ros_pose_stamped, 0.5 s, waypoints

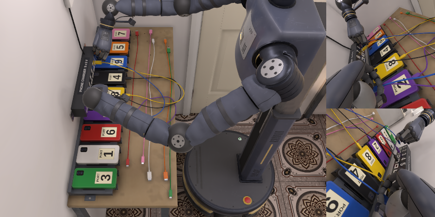R 667 -193 113, 33 2 -94, -4 100 0, 0, tips 18 41 107, 19 53 108, 7 46 63, -11 43 55, -22 42 51. L 621 77 130, 8 -4 -100, -10 99 -5, 0, tips 18 -41 106, 19 -53 107, 6 -45 63, -10 -43 56, -22 -42 51. Base. Camera 368 805 1144, 2 -58 -82, -100 -3 0
right_pose: {position: {x: 0.6670, y: -0.1926, z: 0.1127}, orientation: {x: -0.018, y: 0.985, z: 0.005, w: 0.169}}
right_gripper: {position: 0.0000}
right_thumb: {thumb_x: 0.0177, thumb_y: 0.0406, thumb_z: 0.1066}
right_index: {index_x: 0.0191, index_y: 0.0525, index_z: 0.1077}
right_middle: {middle_x: 0.0068, middle_y: 0.0456, middle_z: 0.0628}
right_ring: {ring_x: -0.0106, ring_y: 0.0431, ring_z: 0.0554}
right_little: {little_x: -0.0220, little_y: 0.0421, little_z: 0.0508}
left_pose: {position: {x: 0.6211, y: 0.0772, z: 0.1301}, orientation: {x: -0.050, y: 0.998, z: -0.022, w: 0.039}}
left_gripper: {position: 0.0000}
left_thumb: {thumb_x: 0.0183, thumb_y: -0.0409, thumb_z: 0.1061}
left_index: {index_x: 0.0191, index_y: -0.0532, index_z: 0.1073}
left_middle: {middle_x: 0.0063, middle_y: -0.0447, middle_z: 0.0629}
left_ring: {ring_x: -0.0104, ring_y: -0.0430, ring_z: 0.0558}
left_little: {little_x: -0.0221, little_y: -0.0420, little_z: 0.0509}
base: {forward: 0.0000, left: 0.0000, turn_left: 0.000}

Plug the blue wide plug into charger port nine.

right_pose: {position: {x: 0.6687, y: -0.1926, z: 0.1126}, orientation: {x: -0.017, y: 0.985, z: 0.006, w: 0.172}}
right_thumb: {thumb_x: 0.0182, thumb_y: 0.0461, thumb_z: 0.1020}
right_index: {index_x: 0.0201, index_y: 0.0491, index_z: 0.1041}
right_middle: {middle_x: 0.0063, middle_y: 0.0439, middle_z: 0.0689}
right_ring: {ring_x: -0.0100, ring_y: 0.0421, ring_z: 0.0606}
right_little: {little_x: -0.0210, little_y: 0.0406, little_z: 0.0543}
left_pose: {position: {x: 0.6241, y: 0.0769, z: 0.1281}, orientation: {x: -0.050, y: 0.998, z: -0.022, w: 0.038}}
left_thumb: {thumb_x: 0.0212, thumb_y: -0.0611, thumb_z: 0.0915}
left_index: {index_x: 0.0235, index_y: -0.0346, index_z: 0.0935}
left_middle: {middle_x: 0.0063, middle_y: -0.0440, middle_z: 0.0635}
left_ring: {ring_x: -0.0106, ring_y: -0.0433, ring_z: 0.0556}
left_little: {little_x: -0.0215, little_y: -0.0414, little_z: 0.0510}
